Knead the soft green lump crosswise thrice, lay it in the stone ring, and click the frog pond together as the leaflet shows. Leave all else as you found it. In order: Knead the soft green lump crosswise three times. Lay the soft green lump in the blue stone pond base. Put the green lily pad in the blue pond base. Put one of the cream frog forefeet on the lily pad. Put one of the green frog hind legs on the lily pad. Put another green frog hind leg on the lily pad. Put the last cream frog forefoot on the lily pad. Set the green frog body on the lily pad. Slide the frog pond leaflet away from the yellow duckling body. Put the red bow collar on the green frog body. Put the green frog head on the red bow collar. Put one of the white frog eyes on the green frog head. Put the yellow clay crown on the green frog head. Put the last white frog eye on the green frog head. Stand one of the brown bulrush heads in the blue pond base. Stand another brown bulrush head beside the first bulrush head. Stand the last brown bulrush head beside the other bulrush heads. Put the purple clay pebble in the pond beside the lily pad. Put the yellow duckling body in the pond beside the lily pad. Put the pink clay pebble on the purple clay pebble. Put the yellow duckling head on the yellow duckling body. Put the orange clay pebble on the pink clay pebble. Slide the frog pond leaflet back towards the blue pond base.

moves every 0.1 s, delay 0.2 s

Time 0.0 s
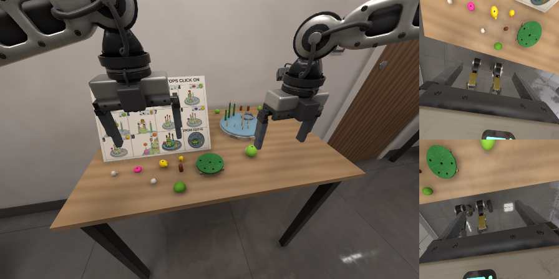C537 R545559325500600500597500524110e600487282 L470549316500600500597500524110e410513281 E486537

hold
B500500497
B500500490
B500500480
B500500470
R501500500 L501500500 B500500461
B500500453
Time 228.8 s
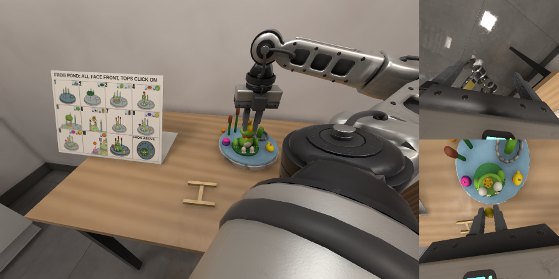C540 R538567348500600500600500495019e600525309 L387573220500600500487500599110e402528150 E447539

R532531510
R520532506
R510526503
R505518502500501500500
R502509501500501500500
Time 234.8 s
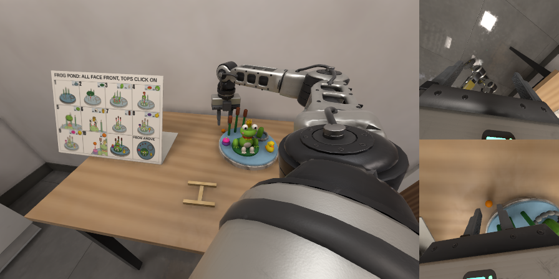C540 R518595392500600500600500507034e570535342 L387573220500600500487500599110e402528150 E447539

R500516500
R500511500
R500508500
hold
hold
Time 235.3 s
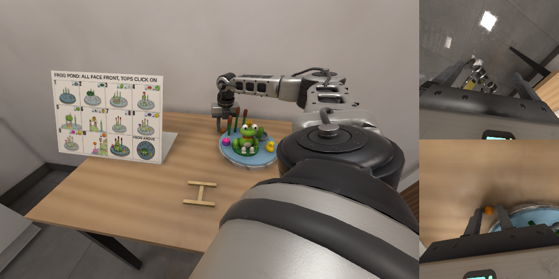C540 R518603392499600500600501507034e569536342 L387573220500600500487500599110e402528150 E447539

R500500500500500500475
hold
hold
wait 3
R500490500
R500480500
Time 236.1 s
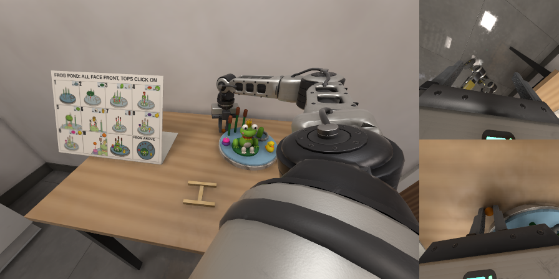C540 R518603392499600500600500507019e569536342 L387573220500600500487500599110e402528150 E447539

R500469499
R500461498500499500500
R500454493500496500500
R500452486500493499500
R500456479500489499500
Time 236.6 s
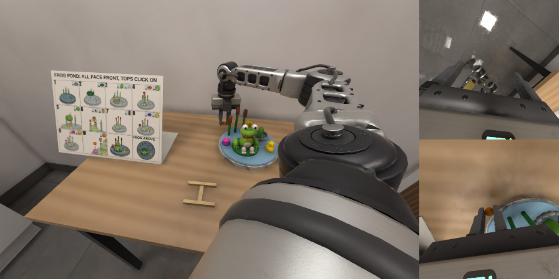C540 R518588391499600501600501508019e571534341 L387573220500600500487500599110e402528150 E447539

R500463472499486500500
R500476466499483500500
R500491461499480500500
R499508461499480500500e517498489
R500522465499482500500e516500489
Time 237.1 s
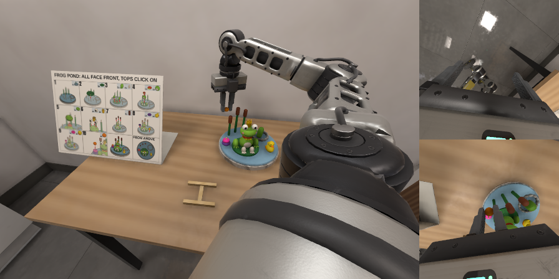C540 R518568377500600501594500533019e577531337 L387573220500600500487500599110e402528150 E447539

R500530476499488500500e512501491
R500531486499493500500
R500526493
R500519497500498500500
R500510499
